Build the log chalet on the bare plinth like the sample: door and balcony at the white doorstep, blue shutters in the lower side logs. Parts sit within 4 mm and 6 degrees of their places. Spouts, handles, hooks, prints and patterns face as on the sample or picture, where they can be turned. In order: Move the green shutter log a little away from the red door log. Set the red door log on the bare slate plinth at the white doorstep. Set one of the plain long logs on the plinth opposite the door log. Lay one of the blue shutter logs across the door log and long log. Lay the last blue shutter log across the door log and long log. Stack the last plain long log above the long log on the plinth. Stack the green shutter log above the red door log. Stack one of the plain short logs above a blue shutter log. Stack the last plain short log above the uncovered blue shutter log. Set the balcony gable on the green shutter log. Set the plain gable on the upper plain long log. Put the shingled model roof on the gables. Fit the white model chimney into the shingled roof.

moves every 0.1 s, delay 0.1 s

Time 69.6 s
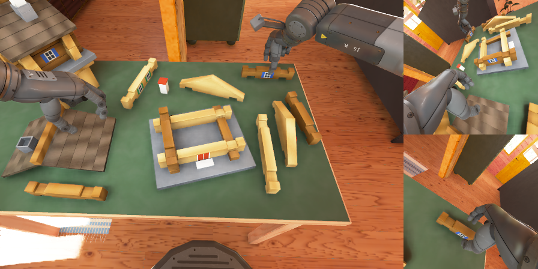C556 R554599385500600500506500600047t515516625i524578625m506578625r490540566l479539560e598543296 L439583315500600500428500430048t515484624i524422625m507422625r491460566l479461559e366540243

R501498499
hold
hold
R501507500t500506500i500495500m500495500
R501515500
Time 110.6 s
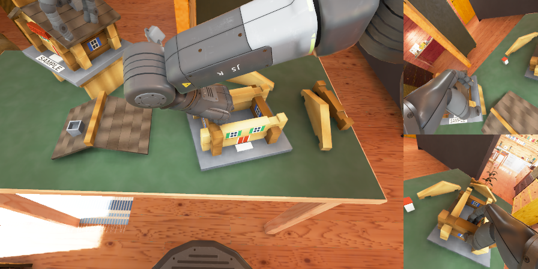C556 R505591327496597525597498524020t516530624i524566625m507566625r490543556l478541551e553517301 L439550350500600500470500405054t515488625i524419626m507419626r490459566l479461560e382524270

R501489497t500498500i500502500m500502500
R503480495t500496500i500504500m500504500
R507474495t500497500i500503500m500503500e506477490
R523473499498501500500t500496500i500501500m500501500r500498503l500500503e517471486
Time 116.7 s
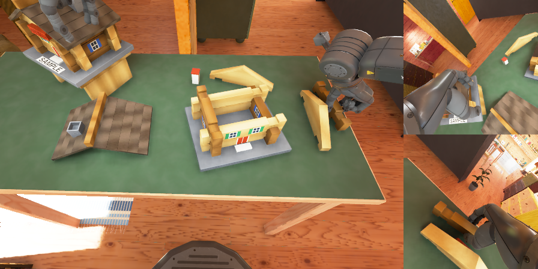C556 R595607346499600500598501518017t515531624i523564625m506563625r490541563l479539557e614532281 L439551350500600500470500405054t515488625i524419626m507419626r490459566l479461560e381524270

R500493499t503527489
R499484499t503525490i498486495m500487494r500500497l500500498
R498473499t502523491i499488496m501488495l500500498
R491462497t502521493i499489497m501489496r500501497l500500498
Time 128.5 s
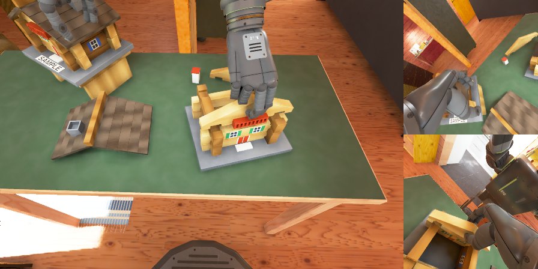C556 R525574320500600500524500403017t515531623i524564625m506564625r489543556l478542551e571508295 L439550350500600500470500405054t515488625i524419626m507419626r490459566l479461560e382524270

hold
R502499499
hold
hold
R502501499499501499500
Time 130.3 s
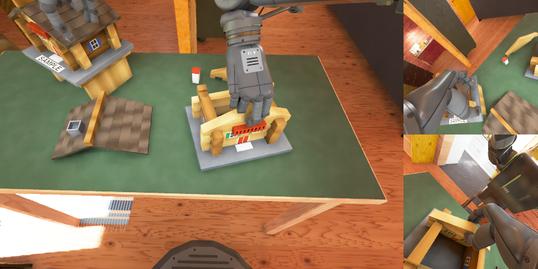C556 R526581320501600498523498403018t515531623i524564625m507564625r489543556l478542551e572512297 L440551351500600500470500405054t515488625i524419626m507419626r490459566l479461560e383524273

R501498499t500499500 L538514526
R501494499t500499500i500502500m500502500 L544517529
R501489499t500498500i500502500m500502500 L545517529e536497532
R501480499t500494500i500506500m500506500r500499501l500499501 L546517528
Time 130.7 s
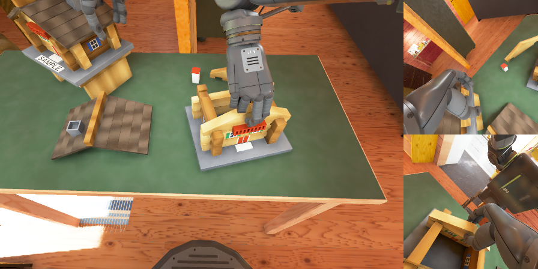C556 R526580320501600498523498403022t515529623i524566625m506566625r489543556l478542551e571511296 L455557362500600499470499405054t515488625i524419626m507419626r490459566l479461560e395523285

R503474498t500488500i500511500m500511500r500499502 L546516526
R516471494t500488501i500511500m500511500r500498506l501498505 L548518523
R532474491t500491501i500508500m500508500r500499504l501499503e526485484 L549517521
R547485486r501497504l501499506e537488481 L551517517
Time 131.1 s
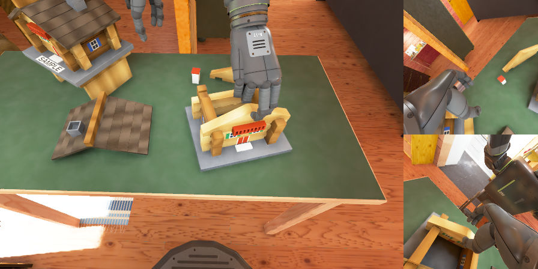C556 R530570319501600498523498403045t515517624i524577625m506577625r490541560l478540554e577506292 L473565373500600499470499405054t515488625i524419626m507419626r490459566l479461560e412525296

R555498484r500499505e545495479 L552517514
R558507483500500500500l501499504e548502479 L552517511
R557510483r500501503l500500502e546506478 L553517508
R556512482501499500500e544508476 L553517503
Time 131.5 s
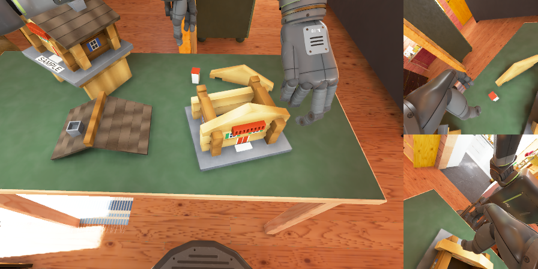C556 R548569314500600499523499403050t515514625i524579625m507579625r490540564l479539559e590504286 L491571379500600499470499405054t515488625i524419626m507419626r490459566l479461560e425527302

R555512483r500500501e542511475 L552518499
R555512483e540512473 L552517497501500500500
R555512483e538515472 L552519496
R555512483e536517470 L549523496
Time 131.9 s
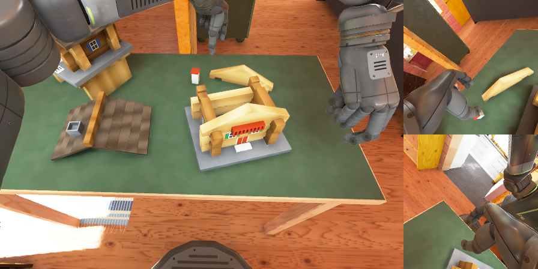C556 R574575307500600500524500403050t515514625i524579625m507579625r490540566l478539560e612510272 L515580380500600499470499405054t515488625i524419626m507419626r490459566l479461560e448532306

R555512483500500500500e533518469 L545525496e545528499
R554512483 L531524497e533531499
R551511484 L517521498
R540508487 L504512499
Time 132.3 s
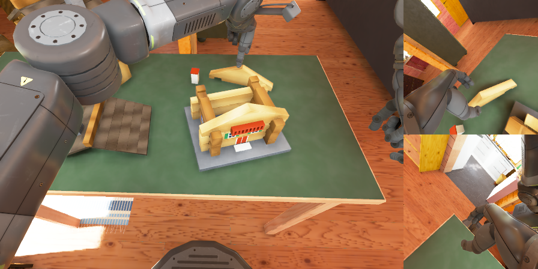C556 R596581301499600500523500403050t515514625i524579625m507579625r490540566l478539560e625518259 L530590379500600499470499405054t515488625i524419626m507419626r490459566l479461560e461542306

R528505491
R514501495
L499498499
R500499499
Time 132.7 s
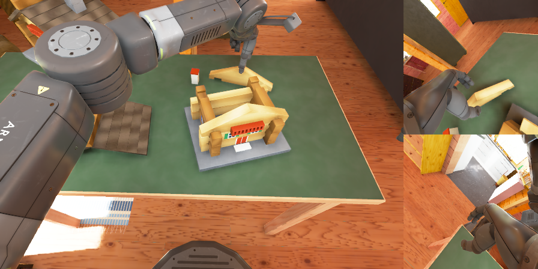C556 R606583298499600500523500403050t515514625i524579625m507579625r490540566l478539560e628521255 L531592379500600500470500405054t515488625i524419626m507419626r490459566l479461560e462543306

hold
hold
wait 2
R497498499 L498498499
L497498499
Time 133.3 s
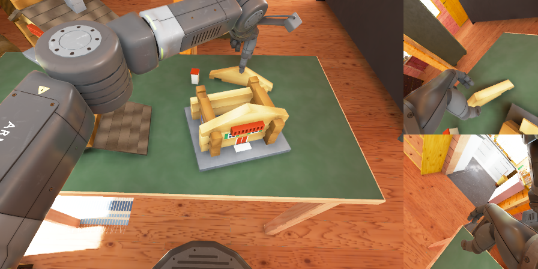C556 R606583298500600500523500403050t515514625i524579625m507579625r490540566l478539560e628521255 L532592379500600500470500405054t515488625i524419626m507419626r490459566l479461560e462542306

hold
R498498499
hold
hold
L499508498t500495500i500505500m500505500
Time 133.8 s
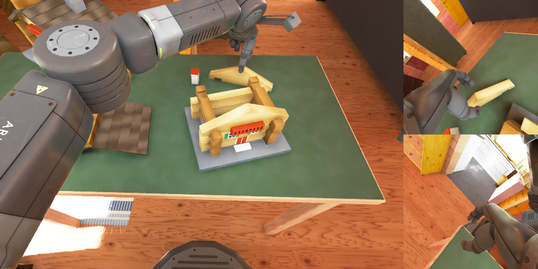C556 R606583298500600500524500403050t515514625i524579625m507579625r490540566l478539560e628521255 L531592379500600500470500405054t515488625i524419626m507419626r490459566l479461560e461542306

L499518498
L498525498i500505500m500506500
L498523499t500496500i500506500m500506500e501519501
L499514499t500496500e501515500
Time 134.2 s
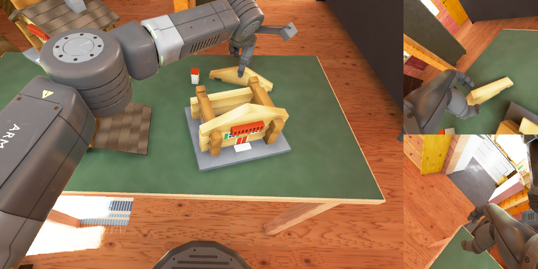C556 R606583298500600500524500403050t515514625i524579625m507579625r490540566l478539560e628521255 L531600379500600500470500405044t515483625i524424626m507425626r490459566l479461560e461547306

Lt500496500e502508499
Li500502499m500502499
Lt500491498i499505499m500505498r500500498l500499498
L499499498t499498500i499500500m499500500r500501500l500499500
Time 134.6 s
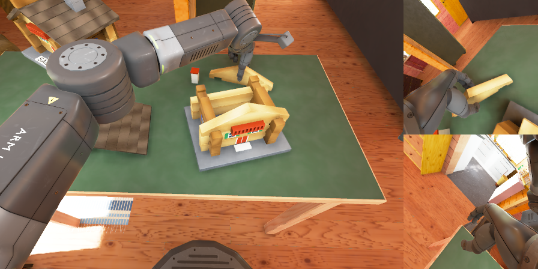C556 R606583298500600500523500403050t515514625i524579625m507579625r490540566l478539560e628521255 L531602379500600500470500405035t516479625i524429625m507429625r490459566l479461560e461549306

Lt499496500i500504500m500504500
Lt500498501m500503501r500500501
Lt500496500i500504500m500504500
Lt500495500i500504500m500504500
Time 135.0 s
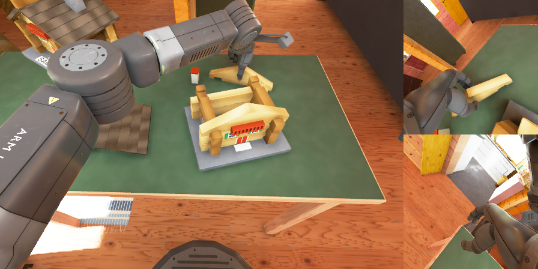C556 R606583298500600500523500403050t515514625i524579625m507579625r490540566l478539560e628521255 L531602379500600500470500405025t515474624i524433625m506433625r490460566l478460560e461549306

Lt500495500i500504500m500504500
Lt500496499i500501500m500501500
Lt502482494i499507498m500507497r500500498l501500498
Lt503470487i498514495m499514493r500500497
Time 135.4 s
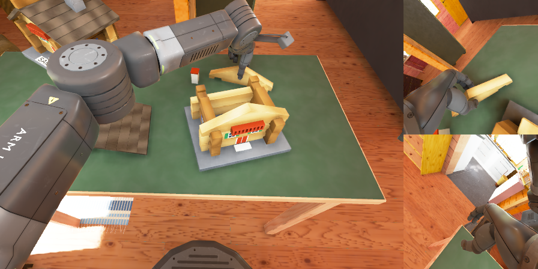C556 R606583298500600500524500403050t515514625i524579625m507579625r490540566l478539560e628521255 L531602379500600500470500405021t515471625i524435625m506435625r490460566l478460560e461549306

L499497499l501500497
L499493499i498516494m499516493r500500497
L499486499t503474490r500500497l500500498
L498477498i498515495m499515494l500500498
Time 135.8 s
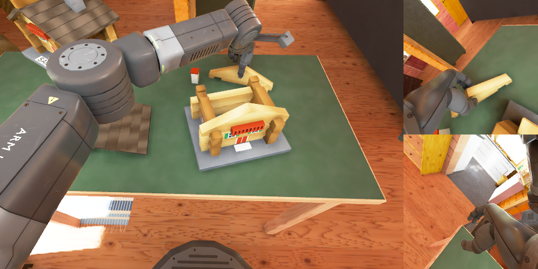C556 R606583298500600500523500403050t515514625i524579625m507579625r490540566l478539560e628521255 L531601379500600500470500405017t515468623i524436625m506436625r490460563l479460557e461548306

L497466495501497500500t502475491i498514496m499513495r500500497l500500498
L496458491501494500500t502477491i498512496m500512495l500499498
L494456486500490500500t502479493i498511497m500511496r500500497l500499498
L491459480500486500500t501482494i498510497m500510496l500499498
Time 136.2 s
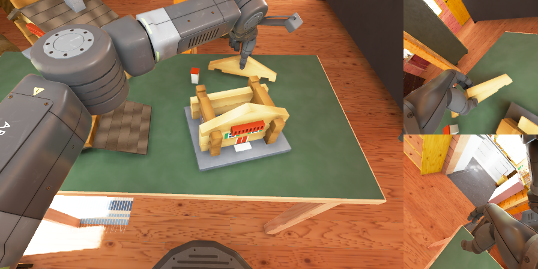C556 R606583298500600500523500403050t515514625i524579625m507579625r490540566l478539560e628521255 L530587377500600501475501403017t515469624i524436625m506436625r491460560l479460554e458540306

L489465473500484500500t501483494i499509497m499509496r499499498l500499498e489474498
L487472469500483500500t501484495i499508497l500499498e486475497
L485479465499483500500t501485495m500508496
L484485462499483500500t501482494i499509497m500509496r500499499
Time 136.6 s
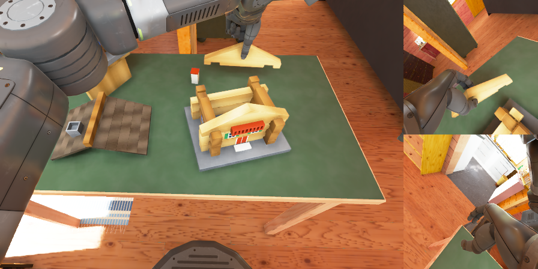C556 R606583298500600500523500403050t515514625i524579625m507579625r490540566l478539560e628521255 L527576368500600501494501400018t515469624i524436625m506436625r490459557l478458552e454532306

L484489460499484500500t502479493i499510497m500510496
L483493458500484500500t502476491i498512496m499512495r500499499
L485499462500487501500t502475491r500498499e491491498
L489506473499491501500t502476491
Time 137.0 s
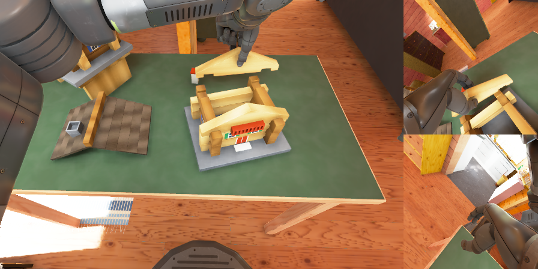C556 R606583298500600500523500403050t515514625i524579625m507579625r490540566l478539560e628521255 L521571353500600501516501401018t515469624i524437625m507436625r490458556l478458551e448527305

L493509484
L496508493499498500500
hold
hold
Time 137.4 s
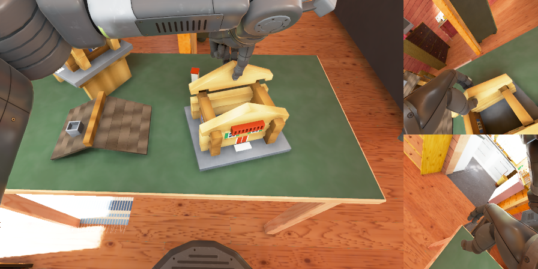C556 R606583298500600500523500403050t515514625i524579625m507579625r490540566l478539560e628521255 L518574345500600500525500403017t515469624i523436625m506437625r490457556l478458551e446527305

hold
L500501498500501501500t502478492
L501504498501502501500
L501508498
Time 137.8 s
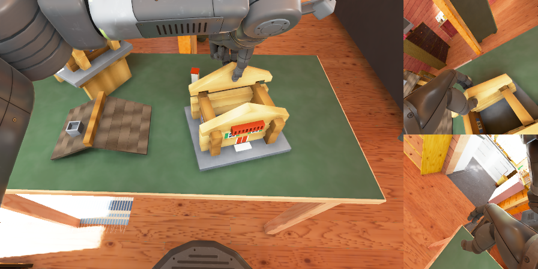C556 R606583298500600500523500403050t515514625i524579625m507579625r490540566l478539560e628521255 L518575345499600501524501403017t515469624i523436625m506437625r490457556l478458551e446527305

L500510498
L499512499
L498511499
L498508499
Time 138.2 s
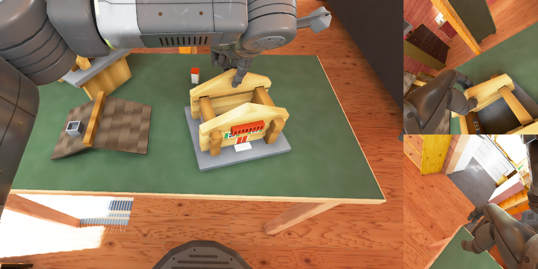C556 R606583298500600500523500403050t515514625i524579625m507579625r490540566l478539560e628521255 L519580345499600501523501403017t515469624i523436625m506437625r490457556l478458551e446530306

L499505499
Li499511497m499511496
hold
hold
Lt501489497i499506498m500506498
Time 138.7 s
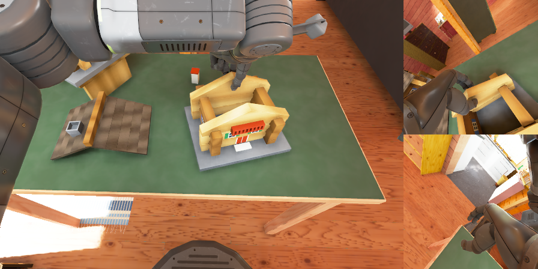C556 R606583298500600500523500403050t515514625i524579625m507579625r490540566l478539560e628521255 L519581345499600501523501403019t515470624i523436625m506436625r490457556l478458551e446531306

L499500499t501500500i499500500m501500500
L499499499t500501500i500499500m500499500
L499498499t500501500i500498500m500498500
L499495499t500502500i500498500m500498500
L499490499t500502500i500497500m500497500
L499482499t500508500i500493500m500493500r500502504l500502502
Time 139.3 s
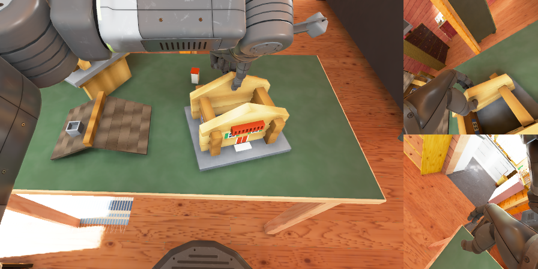C556 R606583298500600500523500403050t515514625i524579625m507579625r490540566l478539560e628521255 L519580345499600501523501403024t515472624i523433625m506433625r490457556l478458551e446530306

L497475498t500508500r500501503l501502503
L487471496500496500500r500502507l500502505e494484496
L475472494500492500500i501498500m500498500l500500504e486482495
L464481492500487500500r500500504l500500503
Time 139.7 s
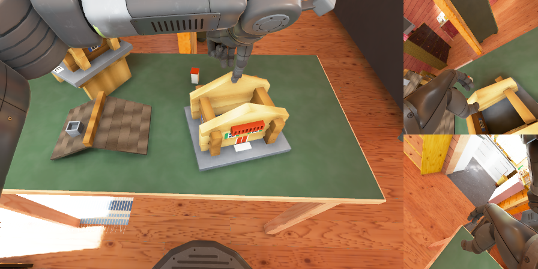C556 R606583298500600500523500403050t515514625i524579625m507579625r490540566l478539560e628521255 L514570344499600501528501404038t515480624i523427625m506427625r490459562l478461556e443524304

L458492491500484500500r500500502e474489495
L456500492500482500500r500500502l500500502e475488494
L458504492500481500500e478484493
L460506492499481500500r500500502e481482490
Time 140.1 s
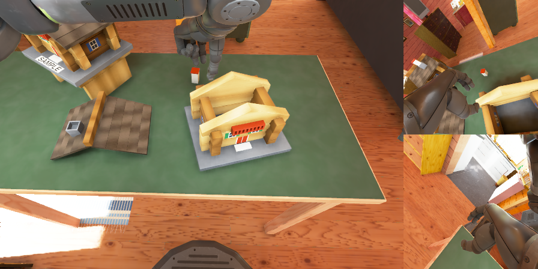C556 R606583298500600500523500403050t515514625i524579625m507579625r490540566l478539560e629521255 L498569340499600501550501413039t515480624i524426625m506426625r490459565l478460558e433519302

L461506492499481500500r500501501l501500501e484478488
L463506492500481500500e487477487
L464506493500481500500e488481488
L465506493500481500500l500501501e489486490
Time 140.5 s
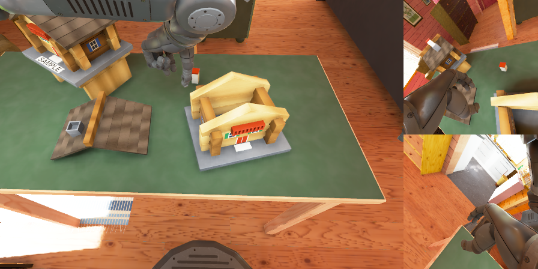C556 R606583298500600500523500403050t515514625i524579625m507579625r490540566l478539560e628521255 L483572338499600501571501429039t515480624i524426625m506426625r490460566l479460559e427511297

L464507493499481500500e488490491
L464506493500481500500e487491491
L464506493500481500500e487490490
L465506492500481500500e488492491
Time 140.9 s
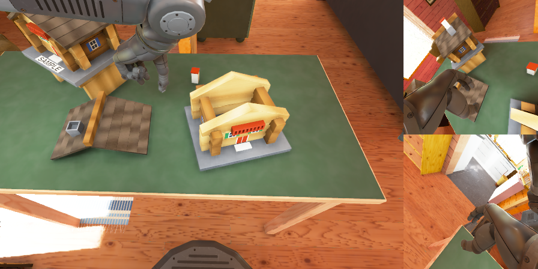C556 R606583298500600500523500403050t515514625i524579625m507579625r490540566l478539560e629521255 L471574335500600500585501448039t515480624i524426625m506426625r490460566l479461560e422508294

L464506492500481500500
L463507492500481500500
L462507493500481500500
L460509492500481500500
